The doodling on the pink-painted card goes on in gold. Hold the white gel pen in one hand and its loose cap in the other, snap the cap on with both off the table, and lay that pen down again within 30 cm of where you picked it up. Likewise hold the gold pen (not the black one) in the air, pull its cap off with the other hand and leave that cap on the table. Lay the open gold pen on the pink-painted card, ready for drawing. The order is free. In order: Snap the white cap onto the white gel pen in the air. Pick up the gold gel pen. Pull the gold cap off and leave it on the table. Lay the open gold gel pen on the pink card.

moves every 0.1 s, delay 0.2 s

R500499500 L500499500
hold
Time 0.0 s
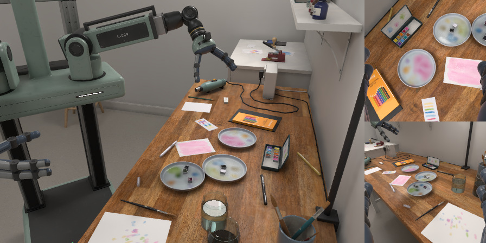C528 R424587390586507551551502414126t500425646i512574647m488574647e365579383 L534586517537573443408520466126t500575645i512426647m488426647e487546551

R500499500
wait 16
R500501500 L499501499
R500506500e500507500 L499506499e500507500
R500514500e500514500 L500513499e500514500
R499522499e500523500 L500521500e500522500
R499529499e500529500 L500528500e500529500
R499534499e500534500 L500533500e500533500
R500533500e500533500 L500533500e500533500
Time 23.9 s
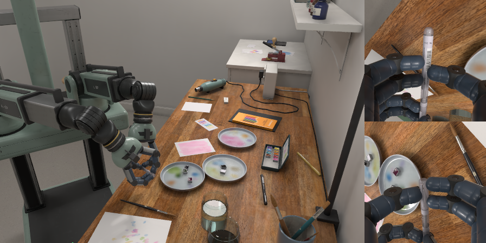C528 R481634427559580508438552441003t500488629i512509630m488509630e425588437 L470639443494593463586524546003t500511630i512491630m488491631e458588484

L500499499
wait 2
R499500500
R499500501
R498500502
R498500503
R498501504
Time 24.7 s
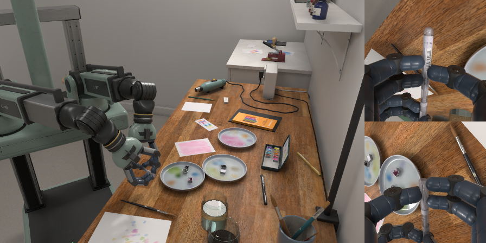C528 R481634426559580508438552441003t500488629i512509630m488509630e425588436 L470639443494592462586524546003t500511630i512491630m488491630e458588484

R497501504
R497501504
R497501505
hold
hold
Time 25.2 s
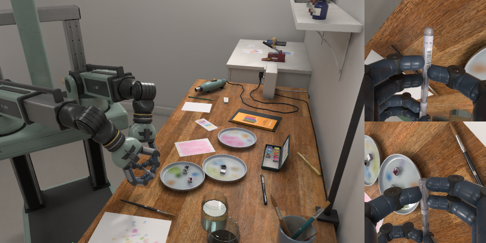C528 R481634427559580508438552441003t500488629i512509630m488509630e425588437 L470640443494593463586524546003t500511630i512491630m488491630e458588485

R498501504
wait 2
R499500501
R500499499
R501499498
R502498497
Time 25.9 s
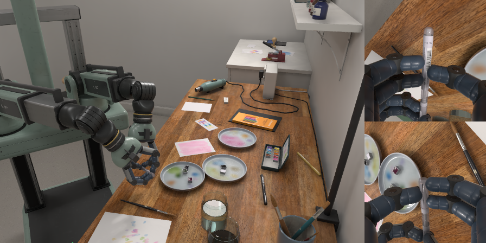C528 R481634427559580508438552441003t500488629i512509630m488508630e425588437 L470640443494592462586524546003t500511630i512491630m488491630e458588485

hold
R501498498
hold
R500499499
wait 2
Lt500492495i500506497m500506497
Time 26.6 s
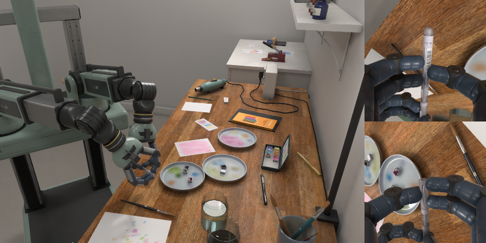C528 R481634426559580508438552441003t500488629i512508630m488508630e425588436 L470639443494592462586524546003t500511630i512491630m488491630e458588484

Lt500499500i500501500m500501500
Lt500502500i500498500m500498500
Lt500504500i500496500m500496500
Lt500511499i500489499m500489499
Lt500521500i500482500m500482500
Lt500521507i500470516m500470516
Lt500531516i500468516m500468516
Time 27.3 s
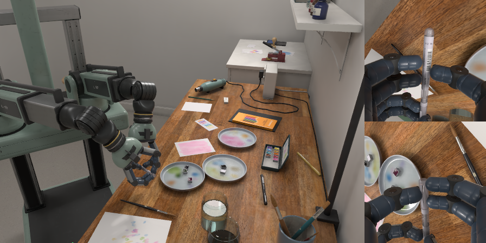C528 R481634426559580508438552441003t500488629i512508630m488508630e425588436 L470639443494592462586524546012t500516630i512487630m488487630e458588484

Lt500532513i500463511m500463511
Lt500532508i500471504m500471504
hold
Lt500513500i500488499m500488499
Lt500507499
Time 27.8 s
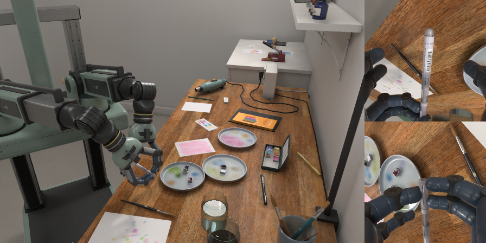C528 R481634426559580508438552441003t500488629i512509630m488508630e425588436 L470639443494592462586524546106t500561646i512438647m488438647e458588484

hold
hold
Ri500489494m500488492 Li500499500
hold
hold
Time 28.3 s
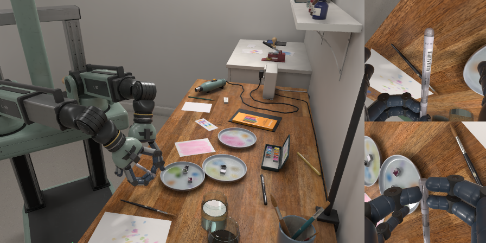C528 R481634426559580508438552441003t500488629i512509630m488508630e425588436 L470639443494592462586524546126t500575645i512427647m488427647e458588484

L500495501
L501488504
L505479510
L512471517
R500503502502502503500 L524470523
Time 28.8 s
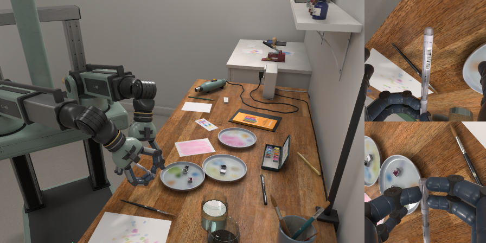C528 R481634426559580508438552441003t500488629i512509630m488508630e425588436 L471638443494592462586524546126t500575645i512426647m488427647e458587484

R500510504504506508500 L539476529500498501500
R499520508507512515500 L552485530499492502500
R498529511509518522500 L561491528496482505500
R496534512509522526500 L562496522494472508500
R496537512507524526500 L559499515491465510500
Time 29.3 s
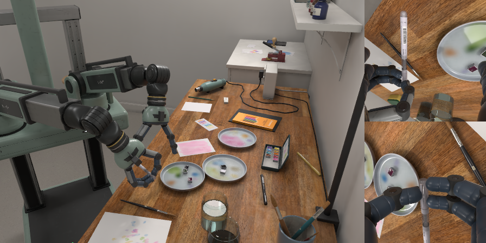C528 R481638428552585508429548448003t500488629i512509630m488508630e428589437 L483629453494592461583526549126t500575645i512426647m488427647e467580491

R496534509505521522500 L554501511490461511500
R496529506502515515500 L551501509489460512500
R497522503501508508500 L550501509489459513500
R498516501 L550501511488460514500
R499510500 L549500513487460514500
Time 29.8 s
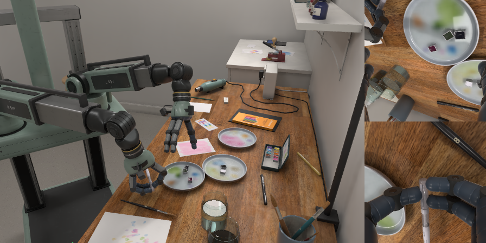C528 R479651431527596505408528474003t500488629i512509630m488508630e440594441 L505629458502586450548543576126t500575645i512426647m488427647e482581500

L549501516486460515500
Rt500507496i500494497m500494496 L549500518486460515500
Rt500501500i500499500m500499500 L550500521485461515500
Rt500498500i500502500m500502500 L550500523484462515500
Rt500496500i500504500m500504500 L550500526483462516500
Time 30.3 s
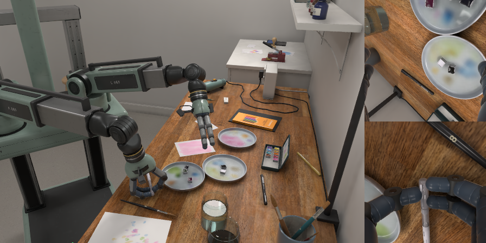C528 R479655432526596505407526475003t500488629i512509630m488509630e441597441 L525629463516578440494561579126t500575645i512426647m488427647e492585508

Rt500492500i500509499m500509499 L549500529483462516500
Rt500493500m500508500 L548500531482462516500
R500496500t500497500i500505500 L548500534481463516500
R500491499 L547500536480463515500
R499482500 L547500539479464515500
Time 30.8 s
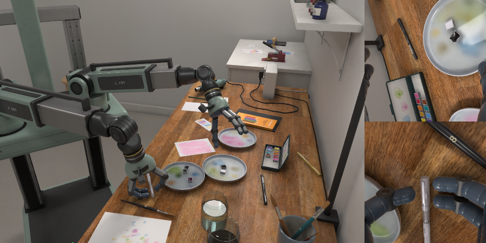C528 R479655432526596505407526475020t500480630i512517630m488517630e441597441 L545629473532569435446569548126t500575645i512426647m488427647e501590518

R496472501 L546500542479464515500
R491461504 L544500545478465515500
R485452507 L543501547477465515500
R482451508 L542501550476465514500
R482457508 L542501552475466514500
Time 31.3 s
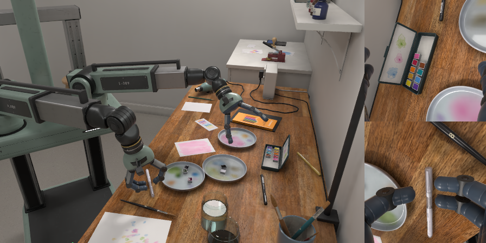C528 R478646432526596504407526475020t500480630i512518630m488518631e441591442 L564629489549560436421561496126t500575645i512426647m488427647e508594530

R486469506 L542502553475467513500
L542503552475468512500
L544504548476470511500
L547506543478473510500
L550508533481478508500
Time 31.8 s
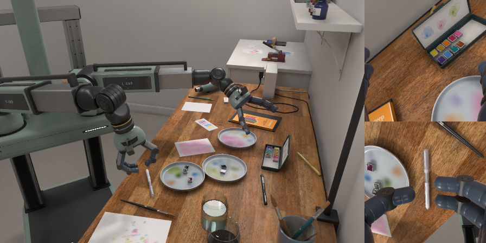C528 R473633435526596504407526475020t500480630i512518630m488518631e435579445 L581630509566550444425536444126t500575645i512426647m488427647e515600543

L552509520485483505500
L553511507490488503500
L552511494
L546510487
L537509486
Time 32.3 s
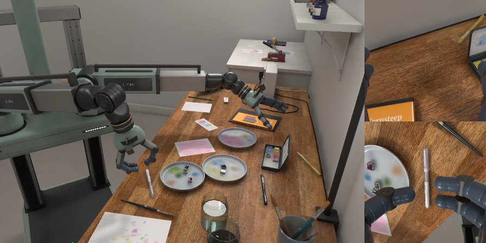C528 R472633435526596504407526475020t500480630i512518630m488518631e435579445 L601634519575545451440514421126t500575645i512426647m488427647e528605549

L525506489
L514503493
hold
L501499498
hold
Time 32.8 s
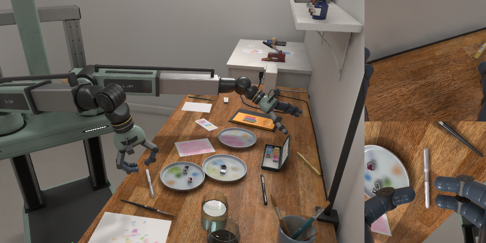C528 R472633435526596504407526475020t500480630i512518630m488518631e435579445 L613637515576545452442513420126t500575645i512426647m488427647e541609545

hold
hold
hold
hold
L499498500
L499497500
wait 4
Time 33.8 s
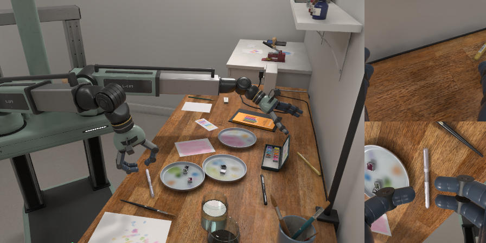C528 R472633435526596504407526475020t500480630i512518630m488518631e435579445 L613637515576545452442513420126t500575645i512426647m488427647e542609544

L502502496499501499500
L506506492498502498500
L511512487496503497500
L515516484494504495500
L517519483493504495500
L517520482493504494500
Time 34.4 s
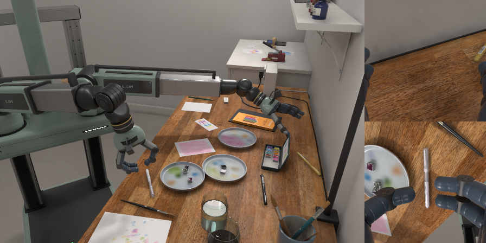C528 R472633435526596504407526475020t500480630i512518630m488518631e435579445 L615639513575543450440512421126t500575645i512426647m488427647e543611544

L515516482
L511513481497502497500
L507508481
L505506481
L503505482
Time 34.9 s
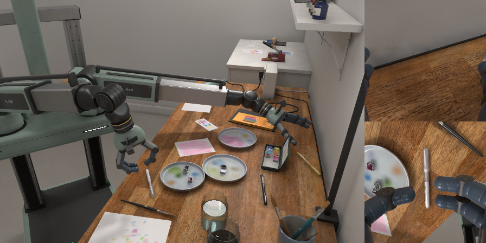C528 R472633435526596504407526475020t500480630i512518630m488518631e435579445 L621646506575534444438510423126t500575645i512426647m488427647e550621541

L502505484
L501505488
L501504492
hold
hold
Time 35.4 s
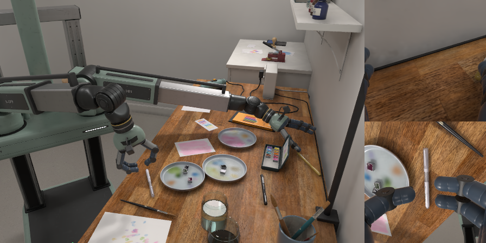C528 R472633435526596504407526475020t500480630i512518630m488518631e435579445 L623648500575533443437510423126t500575645i512426647m488427647e552624536

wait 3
L500499500
hold
L500500500
hold
hold
L499499502
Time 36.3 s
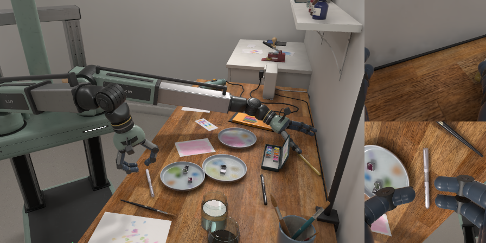C528 R472633435526596504407526475020t500480630i512518630m488518631e435579445 L623650499575533443437510423126t500575645i512426647m488427647e552625535

L498499505
L497500510
L496500514
L496500518t500499500
L495499520
